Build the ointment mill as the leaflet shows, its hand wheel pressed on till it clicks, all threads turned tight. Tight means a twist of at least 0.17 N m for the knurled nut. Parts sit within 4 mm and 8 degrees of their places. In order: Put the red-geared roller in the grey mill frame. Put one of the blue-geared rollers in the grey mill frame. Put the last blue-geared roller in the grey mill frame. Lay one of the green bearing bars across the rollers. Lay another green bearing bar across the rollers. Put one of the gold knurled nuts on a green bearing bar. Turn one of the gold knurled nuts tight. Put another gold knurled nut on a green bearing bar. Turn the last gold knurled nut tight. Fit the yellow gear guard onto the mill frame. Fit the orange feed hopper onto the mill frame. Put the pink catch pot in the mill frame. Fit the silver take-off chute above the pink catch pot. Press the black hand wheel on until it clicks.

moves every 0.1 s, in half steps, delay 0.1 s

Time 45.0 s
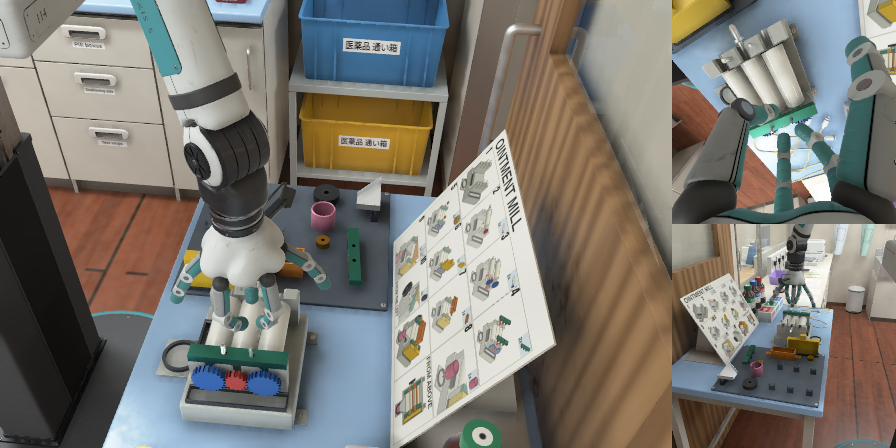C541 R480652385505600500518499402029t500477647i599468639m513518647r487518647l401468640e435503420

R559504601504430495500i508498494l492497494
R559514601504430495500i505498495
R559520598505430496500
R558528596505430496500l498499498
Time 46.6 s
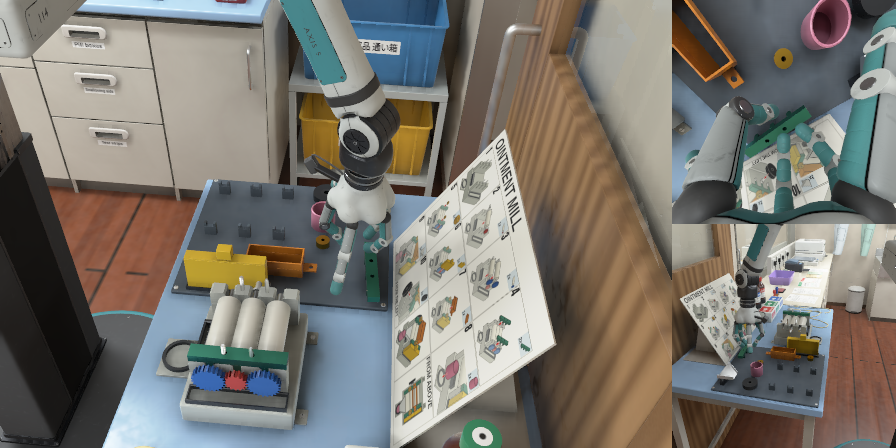C541 R515677443500599516600500502030t500477646i613464629m513519647r486518647l387463629e461530447

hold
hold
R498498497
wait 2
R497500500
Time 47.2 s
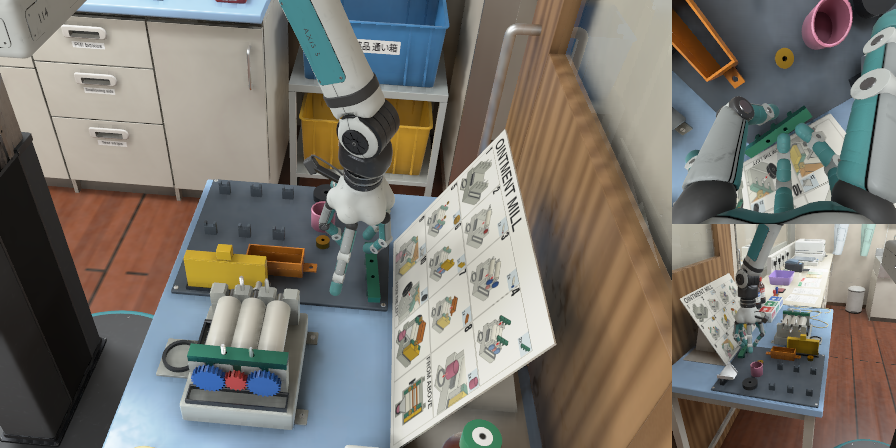C541 R515677443500599516600500502030t500477646i613464629m513519647r486518647l387463629e461530447

hold
R507494492494500499500
R521484479486500498500
R533486470480500500500
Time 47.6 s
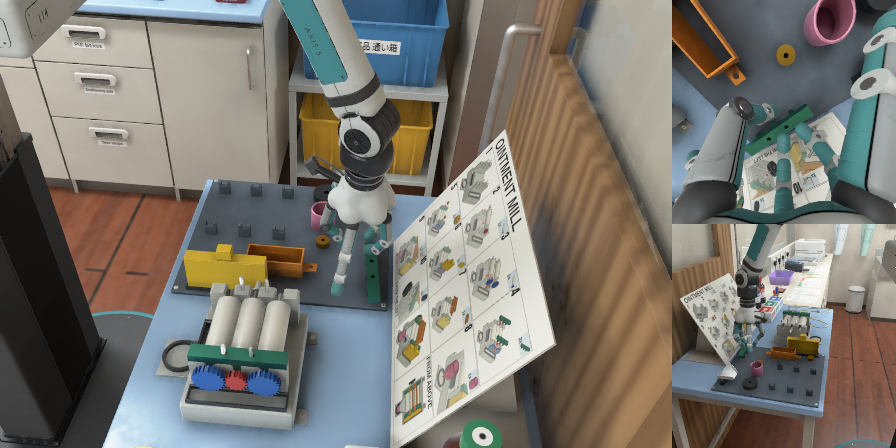C541 R517676441500599511600500502030t500477646i613464629m513519647r486518647l387463629e461529447

R534502469480500500500
R525510476484500499500
R510504487492500499500
hold
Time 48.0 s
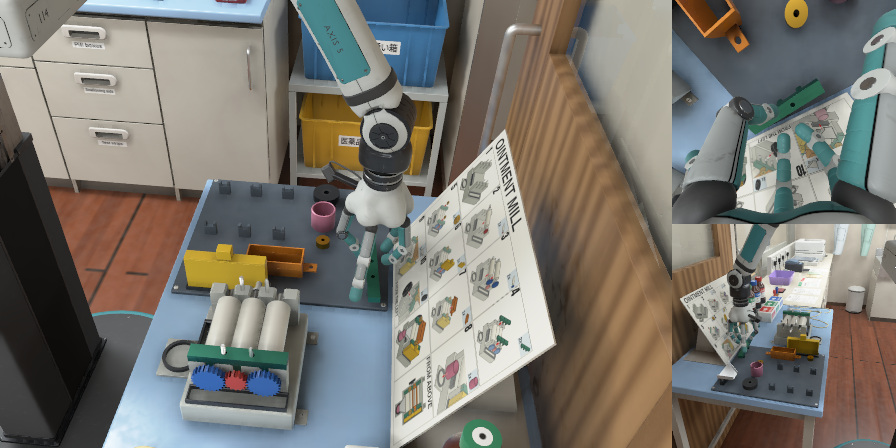C541 R522677436500600500600500502030t500477646i613464629m513519647r486518647l387463629e462533449

hold
hold
R498520501
R498540501
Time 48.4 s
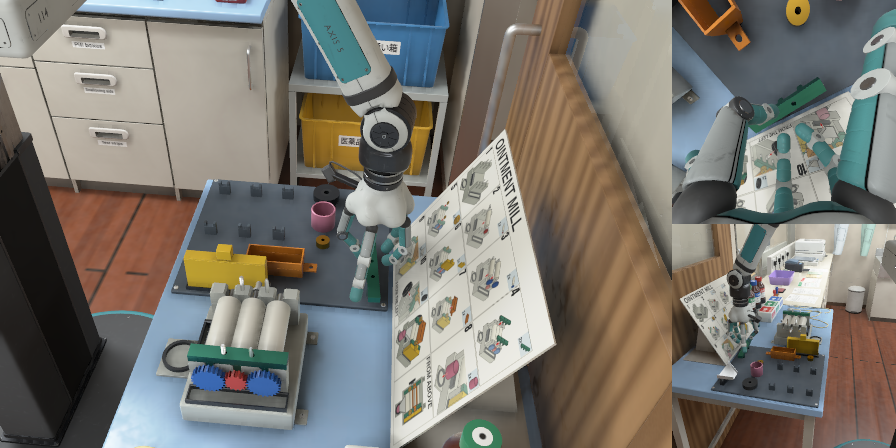C541 R522679436500600500600500502030t500477646i613464629m513519647r486518647l387463629e462534449

R497546500
R499538498
R497524500
hold
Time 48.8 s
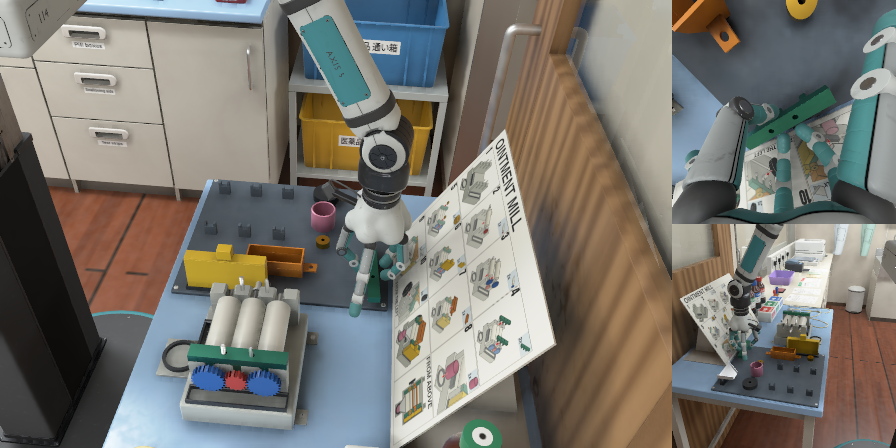C541 R522687436500600500600500502030t500477646i613464629m513519647r486518647l387463629e463542449

hold
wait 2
Rt500501501m499498500r501499500
R499498498t500504501m497495500r503496500
Rt500505500
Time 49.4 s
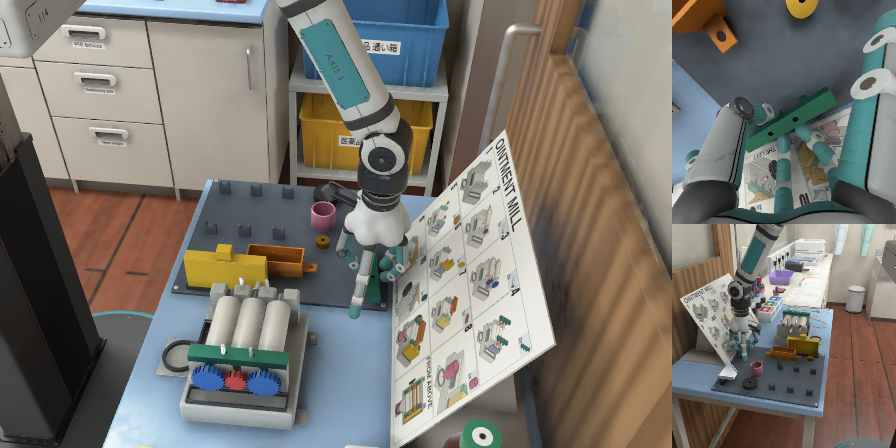C541 R522687436500600500600500502029t500477647i613464629m513518647r487518647l387463629e463542449

Rt500506500m496495500r503496500
Rt500506500m496495500r503496500
Rt500501500m499499500r504495500
Rt500504497i499500500m498497497r502497498
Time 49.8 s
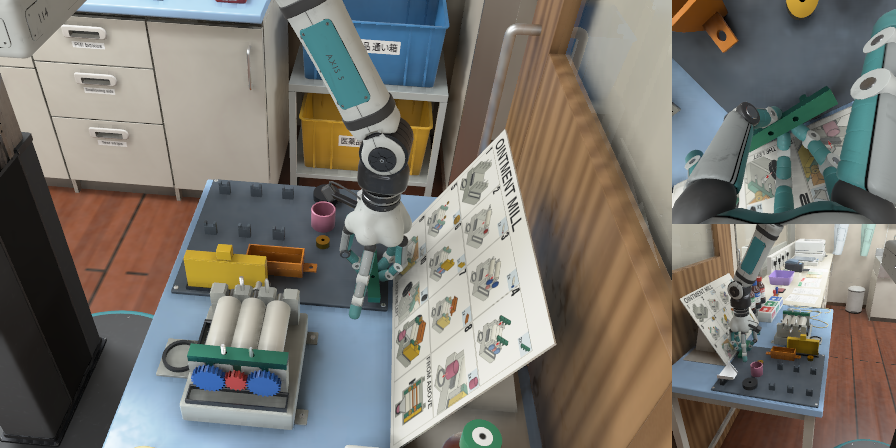C541 R522687436500600500600500502020t500482648i613464629m510514648r489515648l387463629e463542449

Rt500507495i497501503m497494495r503495496l503501503
Rt500509495i494502505m497494496l507503506
R497494500i494502505r502495497l508503507
R496474498i494502505l507502506
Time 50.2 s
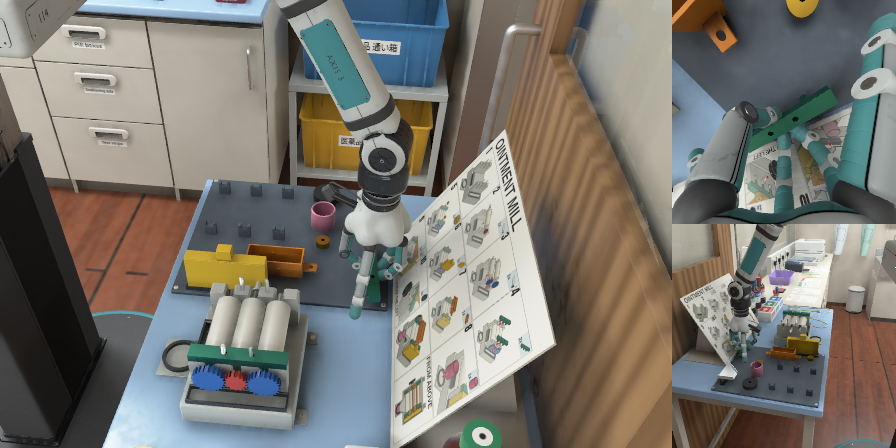C541 R522687436500600500600500502018t500482647i608465633m509513646r491514646l393465634e463541449

R492450496500504500500i494502505l506502505
R479424486500520500500i494502505m498494498l506502505
R462410476500538500500i494502504
R447414467500552500500i494502504m499494498r501494498
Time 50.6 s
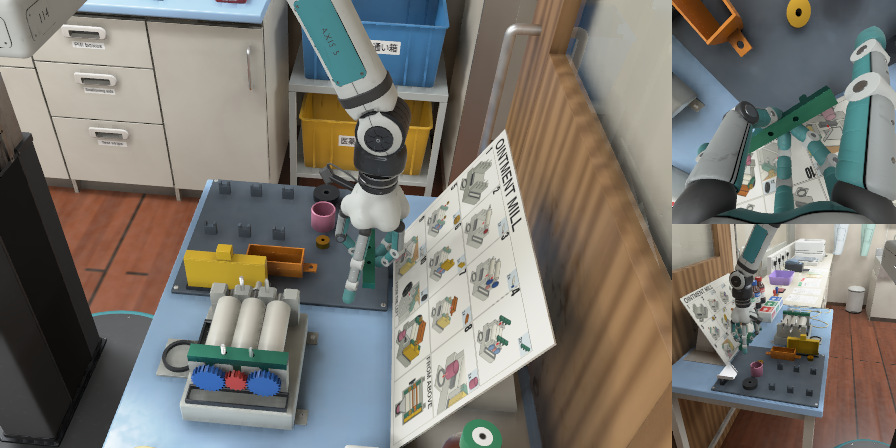C541 R518673433500600500599500487018t500482647i602467639m509514647r491514646l399467639e460527447

R438428462500560500500
R435444457501566502500i494501503
R435454457501566502500
R435464457500566500500
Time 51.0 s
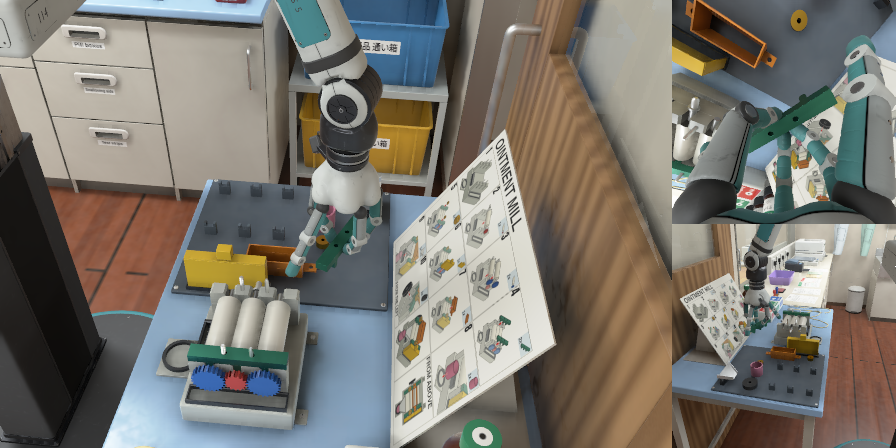C541 R505660424500600500583500444018t500482647i595469642m509513647r490514647l400468640e452512442

R435468457500566500500i496502502r501494497
R433474458500566500500i496502502
R434478460500566500500
R434484460501566502500
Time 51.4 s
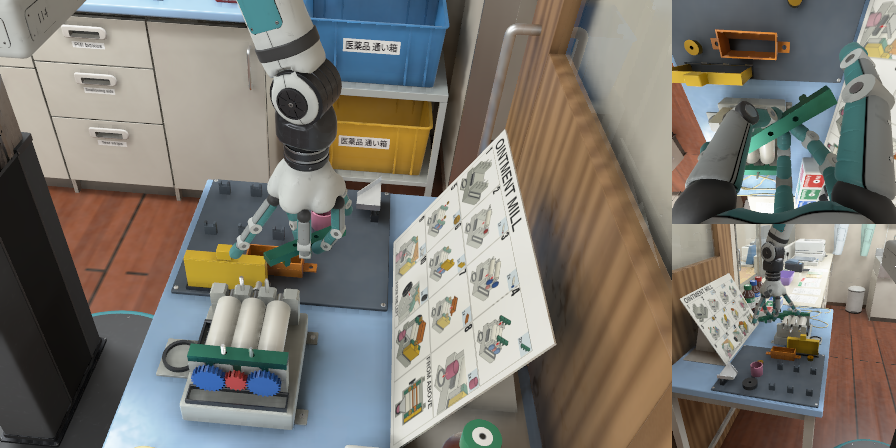C541 R491655415501600500546499411018t500482647i591471644m509513647r490513647l400468640e445503436

R436488458501564502500
R437496460500562500500
R443506465500556500500i499500501m500493497
R462520476498538501500
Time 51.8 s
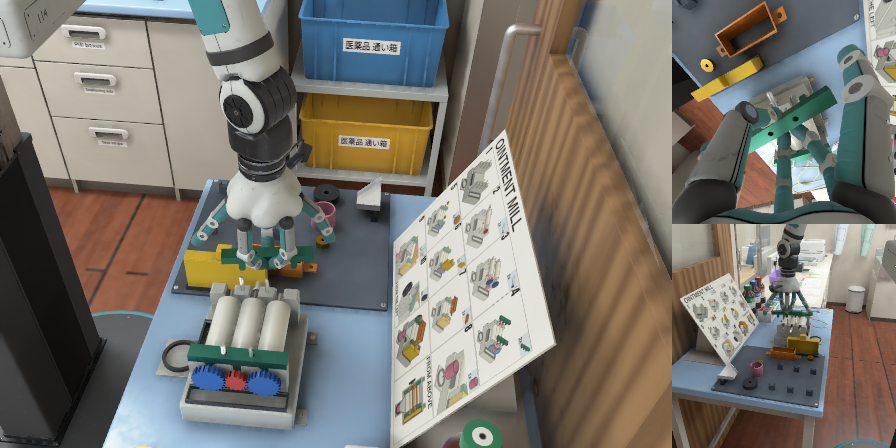C541 R478654407501600500502500400018t500482647i590471645m509513647r490513647l400468640e439500430

R480530487498518501500
R492522496500506500500
hold
R498498501
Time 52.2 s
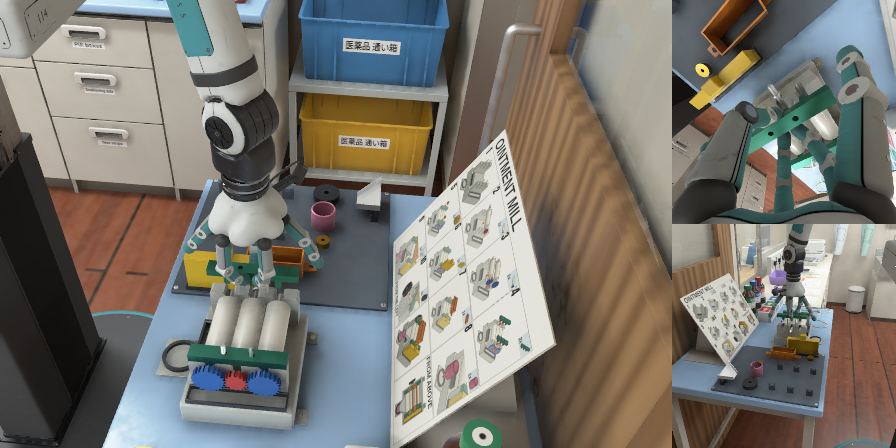C541 R476659405500600500493500400018t500482647i589471646m510513647r490513646l400468640e440503427

hold
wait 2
Ri501500499m500494498r500494497
R500498503
hold
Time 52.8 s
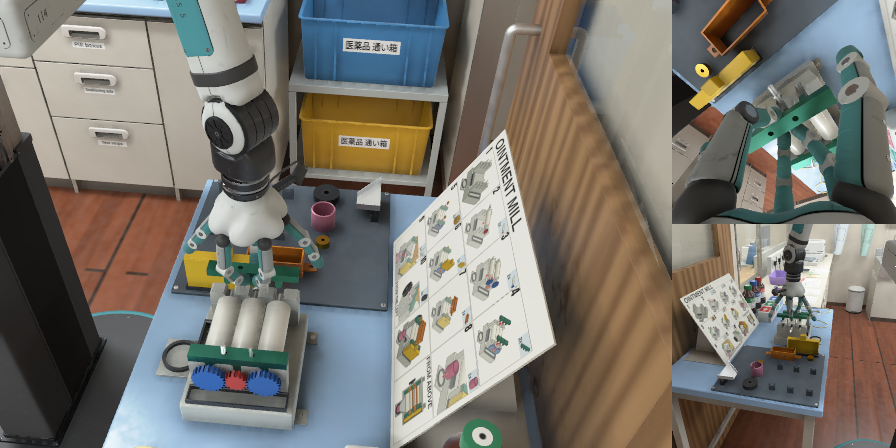C541 R476659405500600500493500400018t500482647i589471645m510513647r490513646l400468640e440503428

Ri499500500
hold
hold
R497502500501502494500
R496506498503502490500
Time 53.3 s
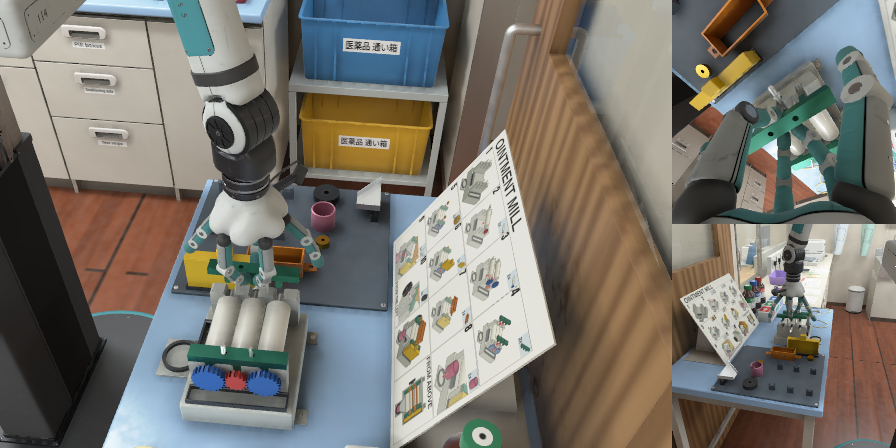C541 R476659405501600500493500400018t500482647i589471645m510513647r490513646l400468640e440503427

R494510499r499494498
R497512500500500497500
R498516501
R497516500
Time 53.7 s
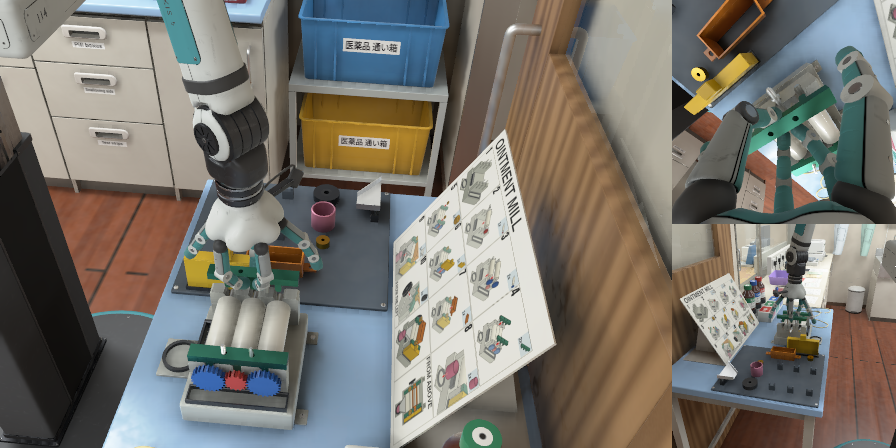C541 R476662405505600501492502400018t500482647i589471645m510513647r490513646l400468640e440505426

R499512498
R499506498
R497504502
hold
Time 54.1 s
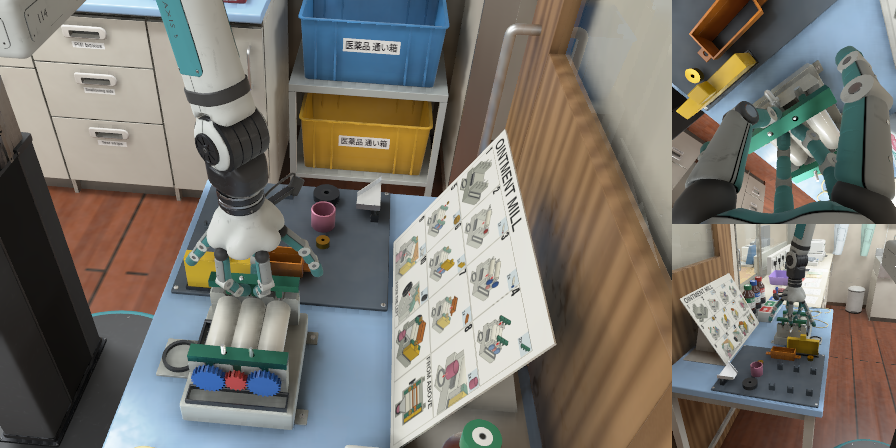C541 R476664405505600501492502400018t500481647i589471645m510513647r490513646l400468640e441507425

R497500502
R499500498
R498500501
R498500504
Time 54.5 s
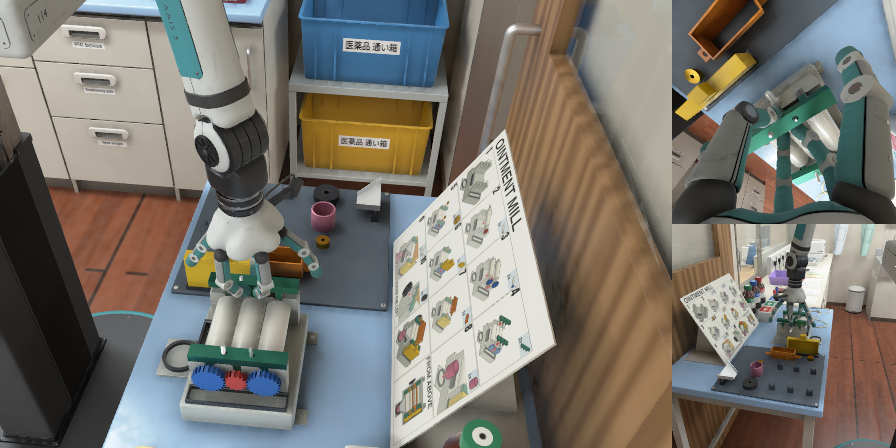C541 R476665405505600501492501400018t500481647i589471645m510513647r490513646l400468640e442508425

R497504502
R497506500
R499508498
R499508498
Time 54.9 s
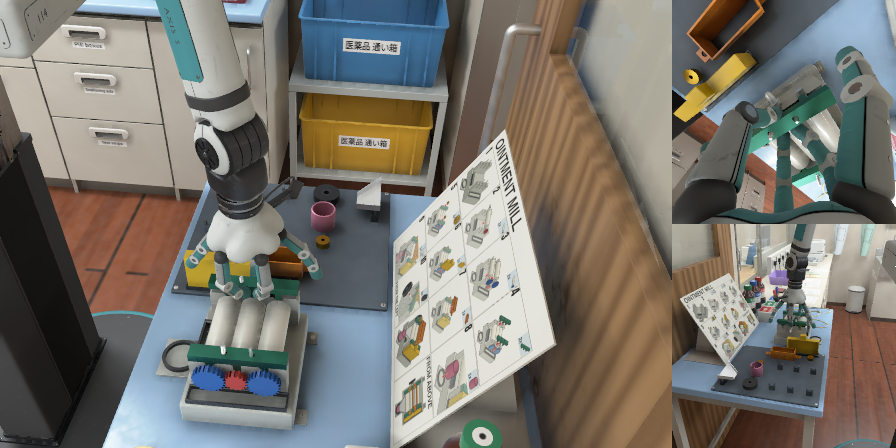C541 R476666405505600501492502400018t500482647i589471645m510513647r490513646l400468640e442509424

hold
R498500501
hold
hold
Rt500507497m501495498r499496499
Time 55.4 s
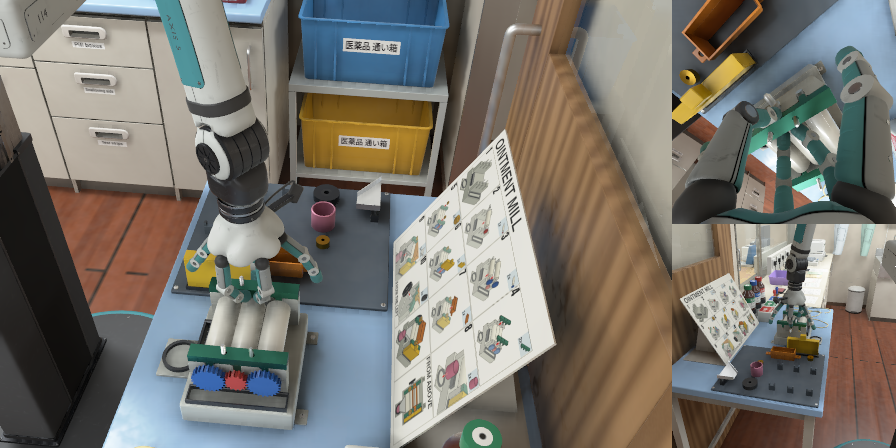C541 R476668405505600501492502400019t500481647i589471645m510513647r490514647l400468640e443510424

Rt500502499m500498500r500499500
Rt500499500m500501500r500501500
R498494501
R498470501t500499500m501501500r499501500
R499446506500494500500
R509434528500470500500t500497500i502499499m503503500r497502500l499500499
R521440554498446501500t500495500i512496494m505506500r496505500l493498495
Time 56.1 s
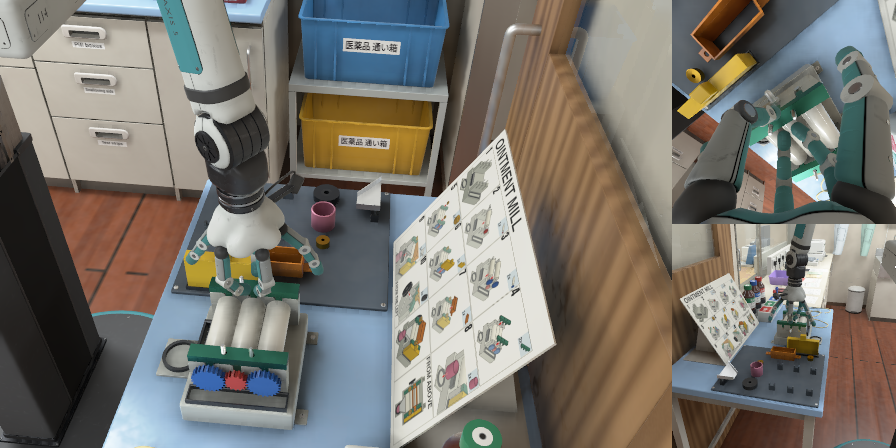C541 R476660406505600501496501400022t500480647i589471645m510515647r489515647l400468640e439502428

R530466570500432503500t500496499i516495491l490497492
R536494573500426503500i517495489
R537516575500422503500i512496491r499502500l493498494
R537524575498422501500i510497492l495498495
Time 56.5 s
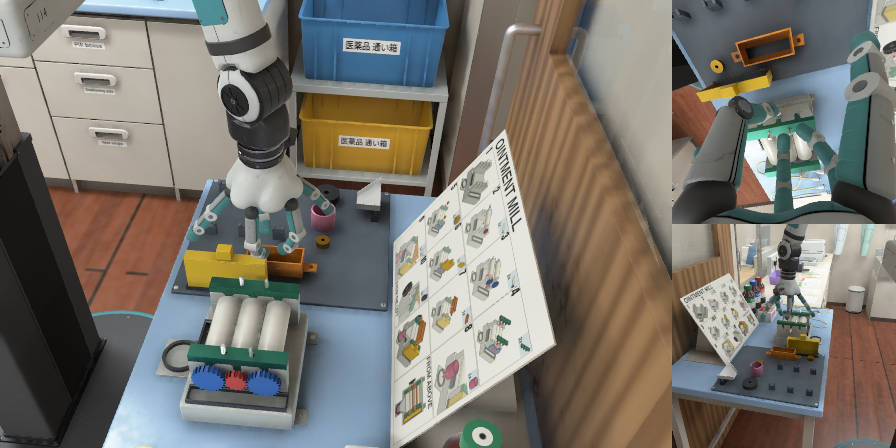C541 R482654419503600502539501408032t500475647i602467638m514520647r486519646l393465634e442499436

R535532576498422501500r500501500
R535538576500424500500
R537544575499424498500m500500499
R536548573499424498500i501500499l499500499
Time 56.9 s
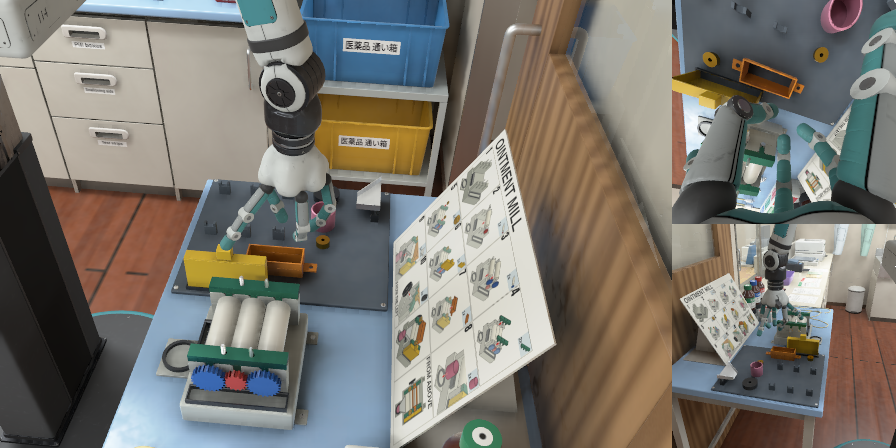C541 R491663437500600502587501451034t500475646i612464630m515520647r486520646l388464630e452508448

R534554572497426500500
R531558567499432498500
R524554552500446500500
R515544534500464500500i502499498
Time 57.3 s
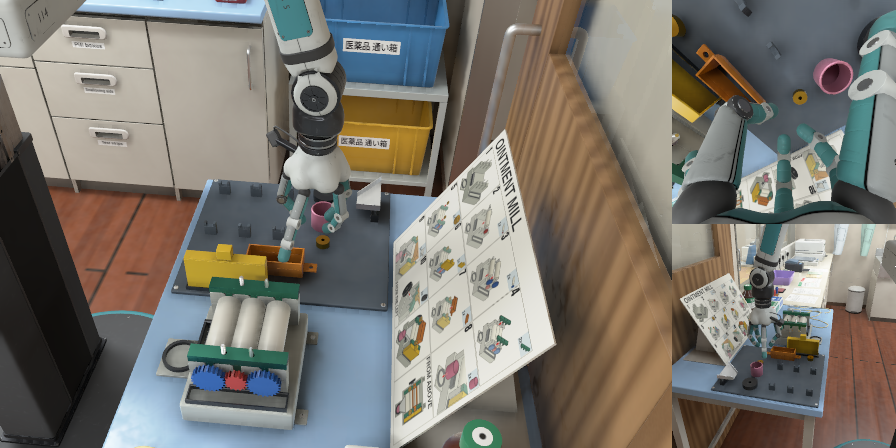C541 R499675452500600500600500502034t500475646i612464631m515520646r486520647l387464629e460520458

R506524515500482497500
hold
R498498497500500500500i500500499
hold
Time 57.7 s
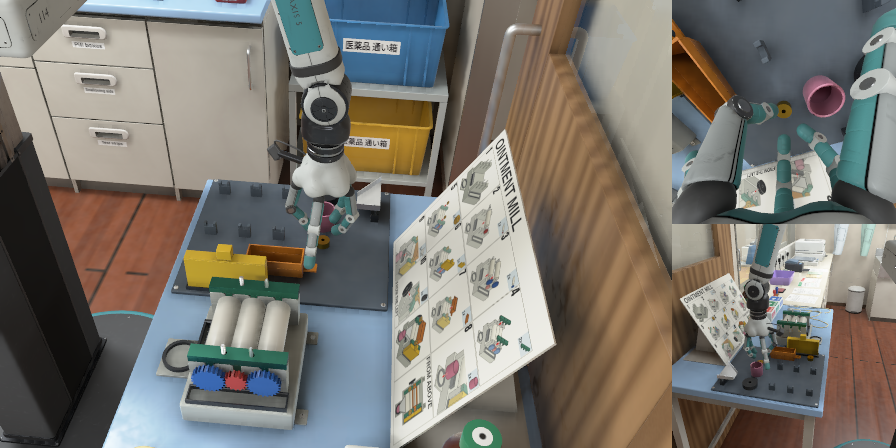C541 R500680455500600500599500514034t500475646i613463629m515520646r486520647l387464629e461523459

hold
hold
R497498500i501500500
Ri500500501
Ri500500501
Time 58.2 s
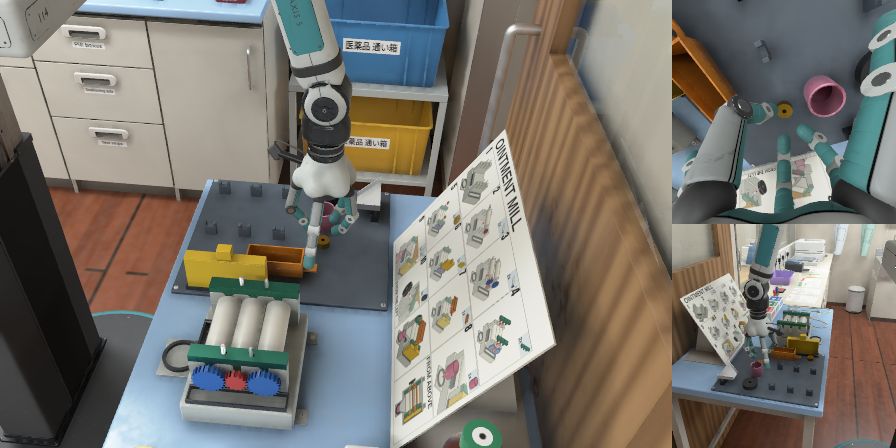C541 R500680455500600500599500514034t500475646i613463629m515520646r486520647l387464629e461523459

hold
R498498497
hold
hold
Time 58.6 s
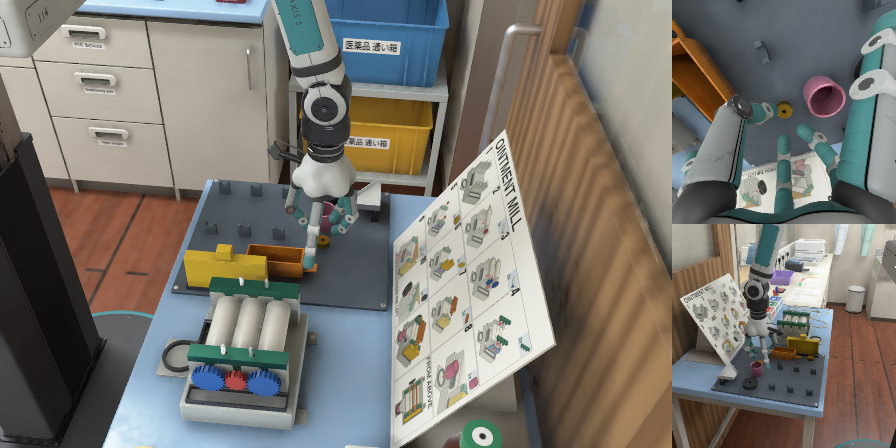C541 R500680455500600500599500514034t500475646i612464630m515520646r486520647l387464629e461523459

R499518498502500499500
R500538500
R497546500
R500540500
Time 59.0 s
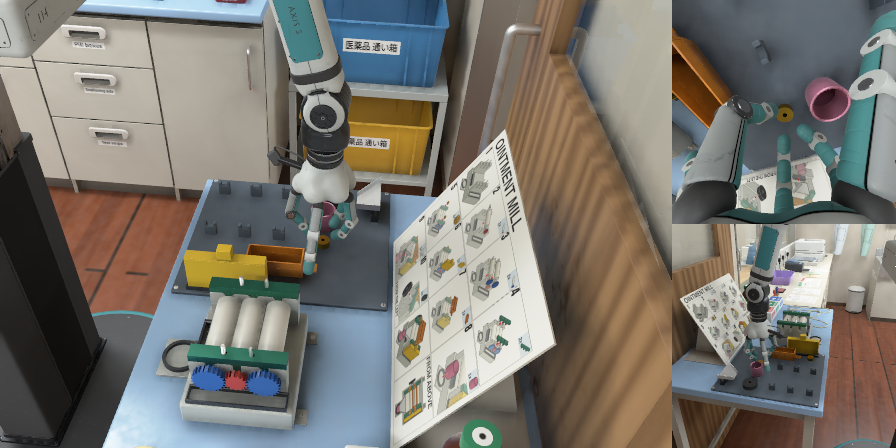C541 R500685455500600500599500514034t500475646i612464630m515520646r486520647l387464629e463529459

R497522500
R497506500
hold
hold
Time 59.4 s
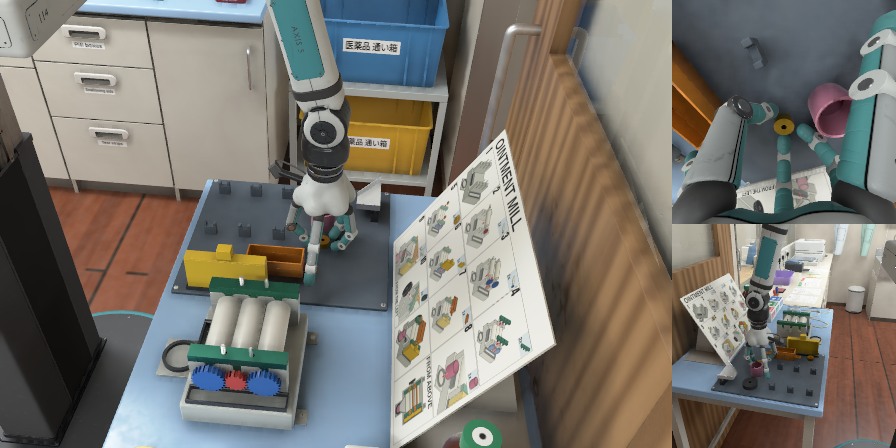C541 R500689455500600500599500514034t500475646i612464630m515520646r486520647l387464629e463531459

Rt500503500m498498500r502497500
Rt500504500m497497500r503496500
Rt500504500
Rt500504500m498496500r503496500
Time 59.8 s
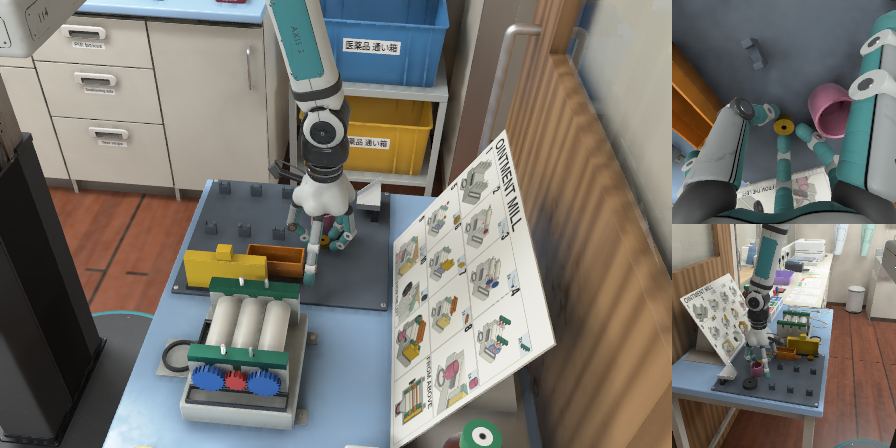C541 R500689455500600500599500514027t500479646i612464630m513518646r488517647l387464629e463531459

Rt500504500m498496500r503496500
Rt500504500m498496500r503496500
Rt500501500m497496500r500499500
R498494497t500502499m499499499r501498499
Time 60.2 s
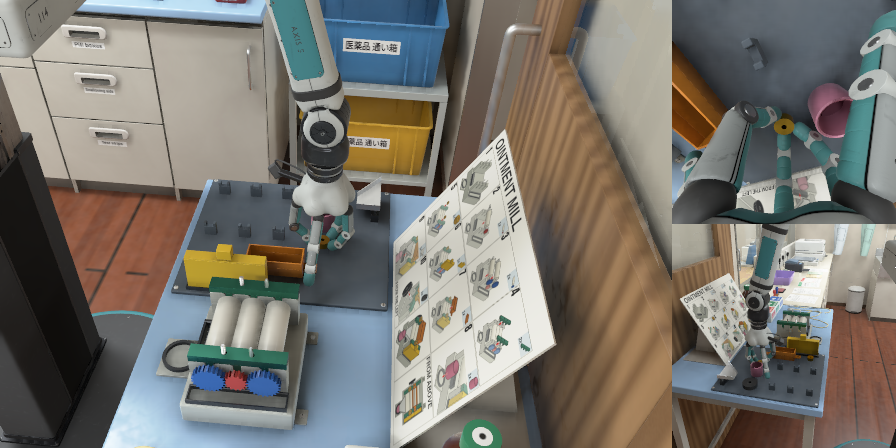C541 R500689455500600500599500514022t500481647i612464630m512515647r489515647l387464629e463531459

R494476492500496500500t500506496i499500501m497497497r503495496l502501502
R488452481500488500500t500509495i495501504m496495496r506493495l505501504
R476430458500474500500t500507496i492502506m497496497r504494496l506502505
R460418435500462500500i493502506l506502505
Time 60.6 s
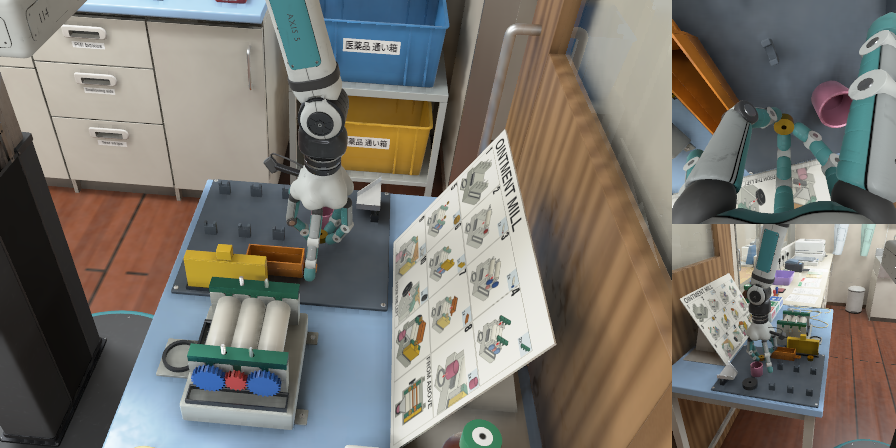C541 R498680451500600500597500524020t500482646i607465634m511515646r490514646l391465632e460523456

R451414422500452500500t500507497i494502505m496495497r504494497l506502505
R447416414500446500500t500508496i494502504m496494497r505493496l506502505
R445420411500442500500t500509496i495502504l506502504
R443426408500440500500l506502504
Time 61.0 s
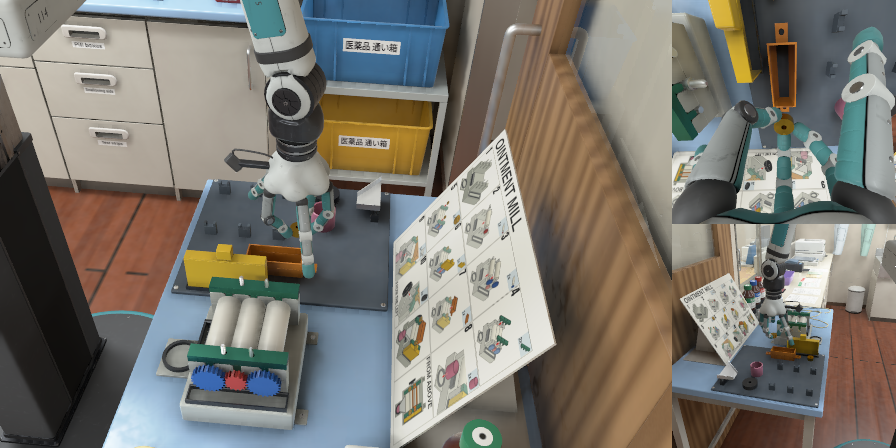C541 R487663433501600500581499559020t500482646i600467639m511514646r490514646l398467637e450506444

R440432405498438501500i496502503l507502504
R442442404498438501500i499501501m495494496l507502504
R444466407498440501500r504492496l506502504
R450494418498446501500l505502503
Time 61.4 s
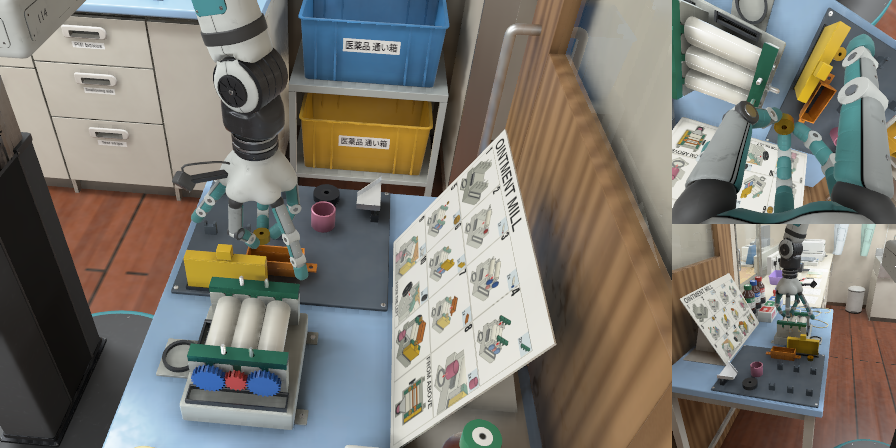C541 R475651413501600501547499588020t500482646i599468641m511515646r490514646l405469642e438496433

R467524447498466501500l505502503
R487542480500486500500
R496532498
hold
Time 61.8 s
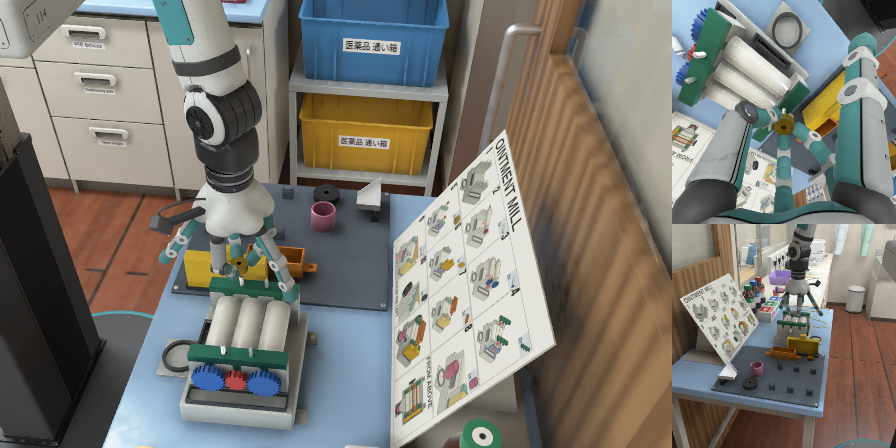C541 R471658406500600501533499594020t500482646i600468640m511515646r489514646l409471644e438501427

R498498501497500500500
hold
hold
hold
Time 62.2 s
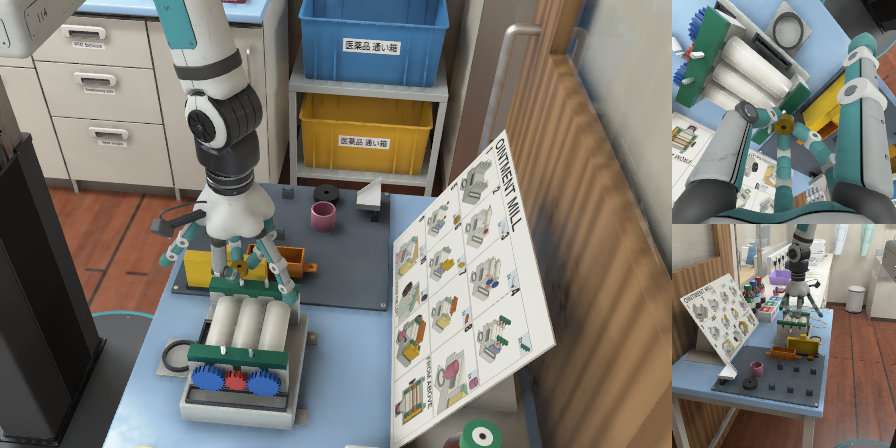C541 R471658406500600500533500594020t500482646i600468640m510515646r489514646l410471645e438501427

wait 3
R498498501
hold
hold
R500500500
R501504502
R500508503
R498510501t500509495m497494497r505493496l501500500
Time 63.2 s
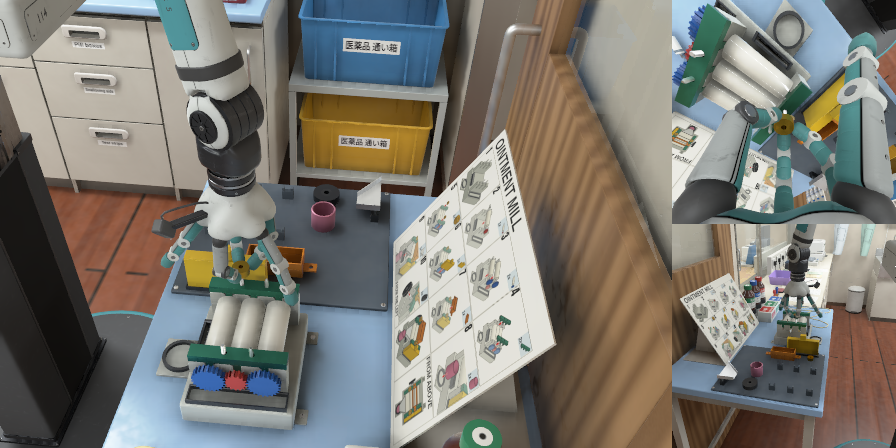C541 R472658406500600500533500594020t500482646i600468640m510515646r489514646l410471645e439502427

R497512500
R497512500
R498512501
R498510501
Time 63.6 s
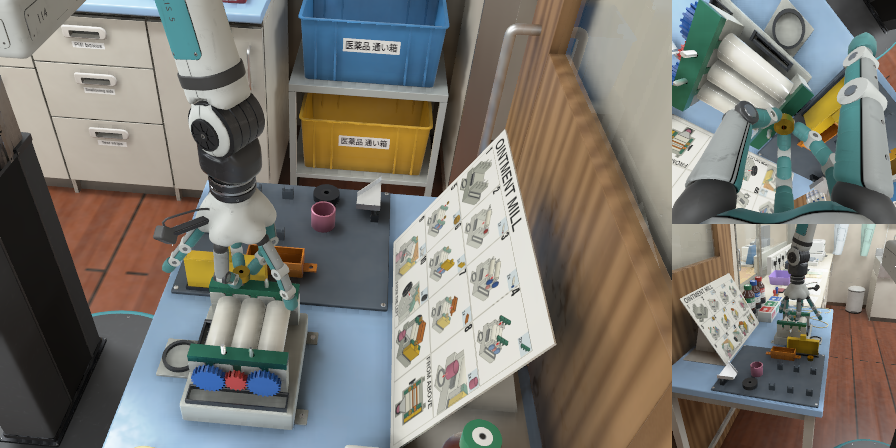C541 R472661406500600500533500594020t500482646i600468640m511514646r490514646l411471645e440503427

R498506501
hold
hold
R498500501500544500500
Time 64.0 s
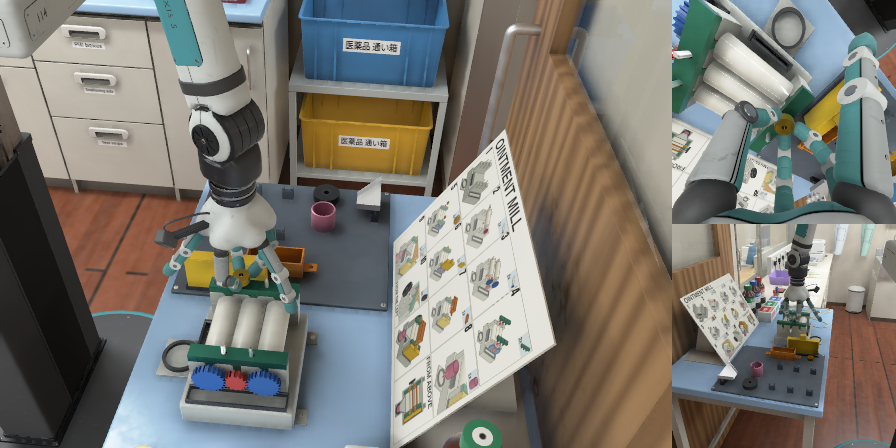C541 R472663406500600500533500594020t500482646i600468640m511514646r490514646l411471645e440505426

R498500501500588500500
R498500501502604499500
R498498501502604499500m494495496r503492496
R498498501500606500500
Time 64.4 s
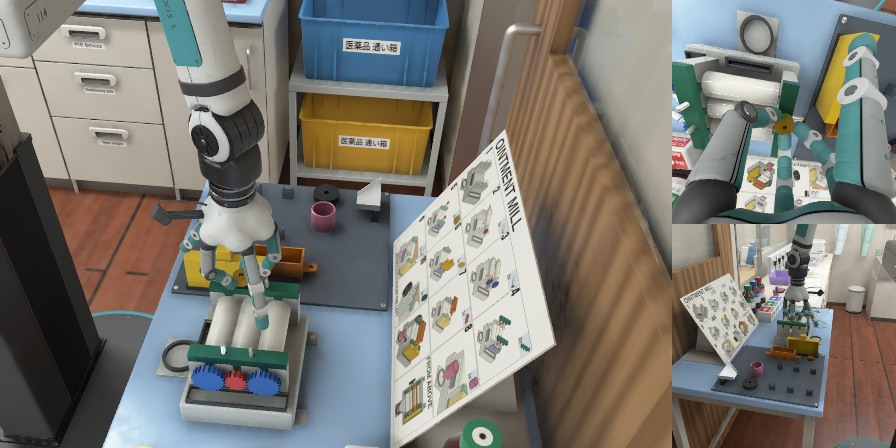C541 R472663406501600500586499551019t500482646i600468640m512514646r491514646l411471645e440505426

R498500501500606500500
R498500501500606500500
R498498501500606500500m496495497r504493496
R498498501502606499500
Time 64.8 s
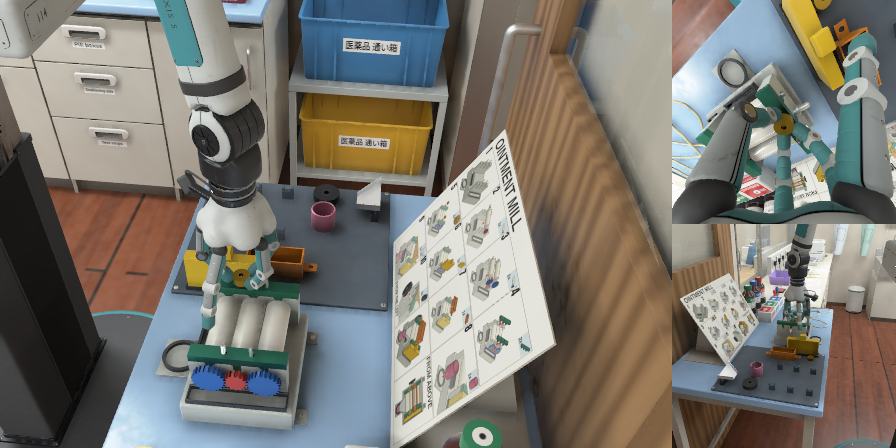C541 R471663406500600500597500475019t500482646i600468640m510514646r490514646l411471645e441505426

R498498501502606499500
R500498500500608500500
R500500500500606500500
R498498501500606500500
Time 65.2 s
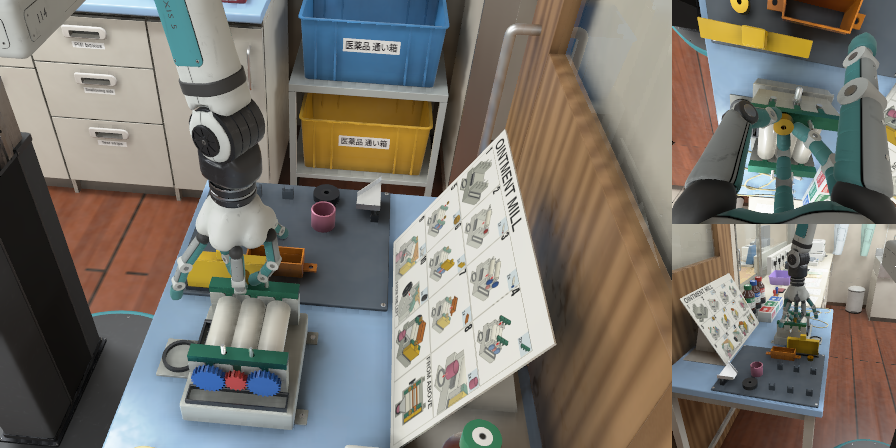C541 R471663406500600500551500414019t500482646i600468640m510514646r489514646l411471645e441505426

R498498501502606499500
R500498500502606499500
R500498500500606500500
R500498500500606500500
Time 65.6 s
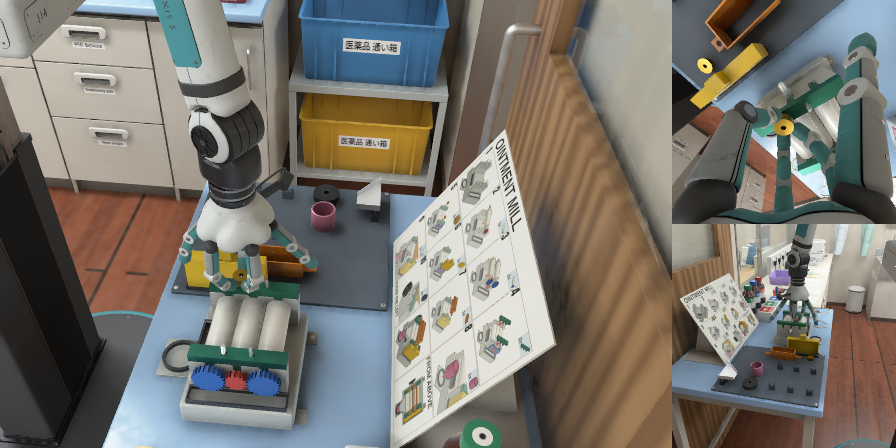C541 R471663406500600500475500403020t500482646i600468640m510514646r489514647l411471645e440505426

R500498500499606498500
R500498500499606498500
R500498500500606500500
R500498500500606500500
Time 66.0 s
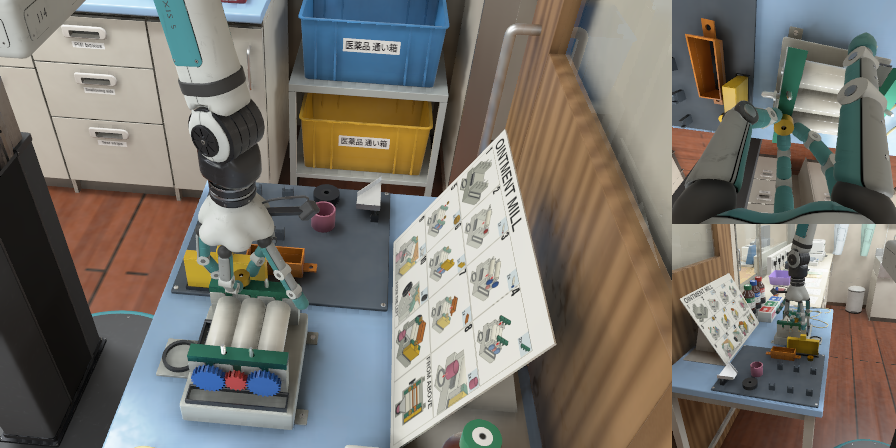C541 R471663406500600500414500449020t500482646i600468640m510515646r489515647l411471645e440505426

R500498500500606500500
R500498500499606498500
R500498500499600498500
R500498500500564500500
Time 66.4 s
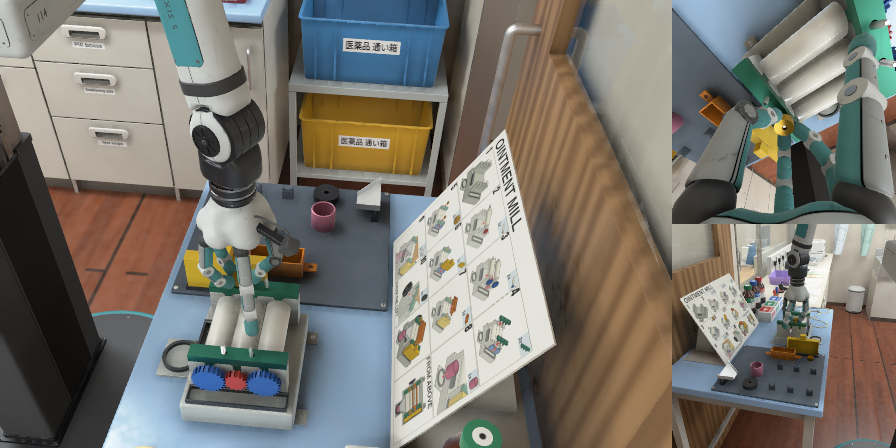C541 R471663406500600500403500523020t500483646i600468640m511515646r490515647l411471645e441505426

hold
hold
R500498500499500498500
hold
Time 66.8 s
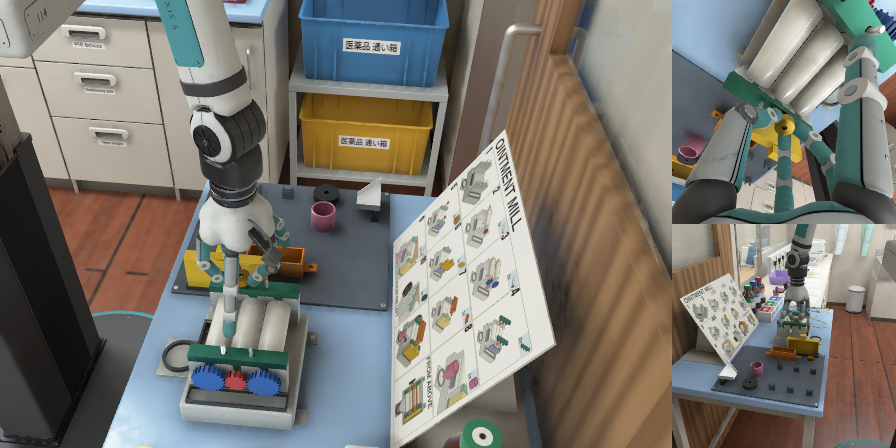C541 R471663406500600500406500533020t500483646i600468640m511515646r490515647l411471645e441505426

hold
R499498498502496499500t500506497m497495498r503493497
R499498498502488499500t500502499m499498499r501498499
R500500500500452500500t500499500m500501500r500501500
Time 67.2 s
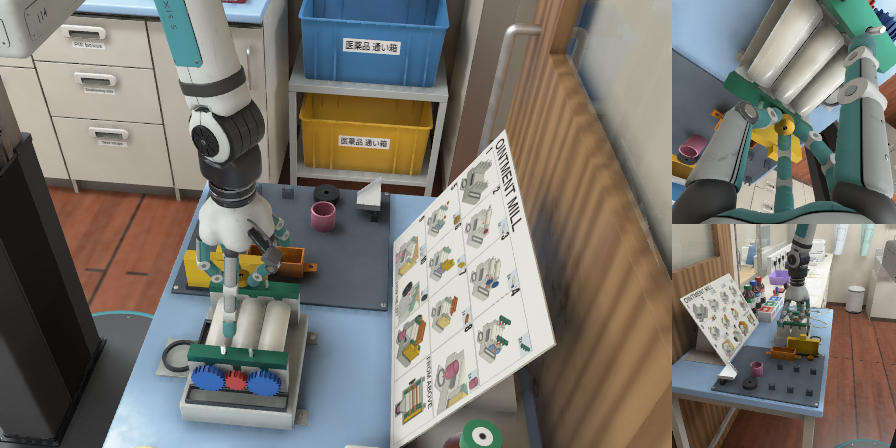C541 R471663406500600501405500530020t500482646i600468640m511515646r490515647l411471645e440505426

R498500501500416500500r500501500
R498500501500398500500t500499500m501500500r500501500
R497498500499394498500t500499500
R497498500499394498500t500497500i501500499m502502499r499502499l498499499
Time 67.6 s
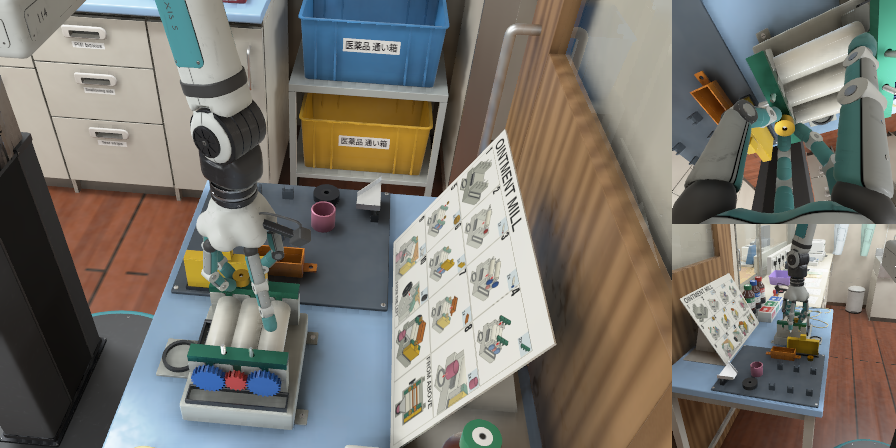C541 R472663406500600500404500472024t500481646i600468640m512517647r488517647l411471645e441505426

R497498500500394500500m503502499r499502499
R498498501500394500500m502502500r498503499
R498498501500394500500t500499500i505498496l492498496
R498498501500394500500t500499500i508497494r499501500l488496493
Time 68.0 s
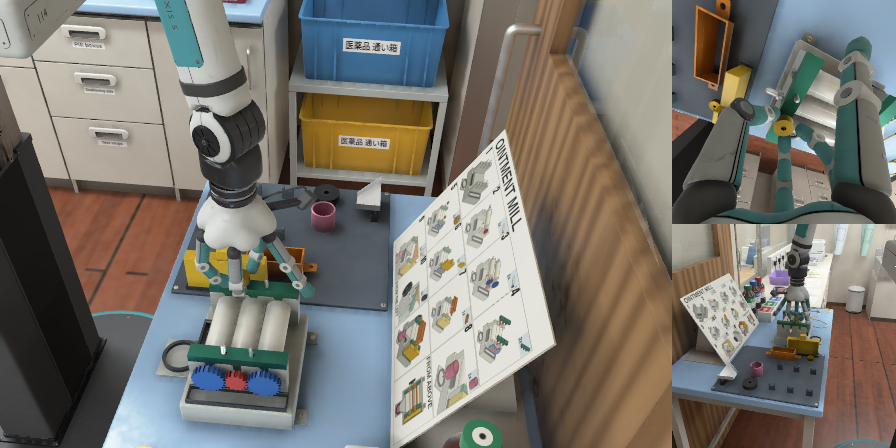C541 R472663406500600500461500408029t500478646i597469642m514519646r487519646l408470643e441505426

R497498500500394500500i514495489l487496492
R497500500500394500500t500499500l488496491
R498500501500394500500i508497493l490497493
R498498501500394500500l493498494
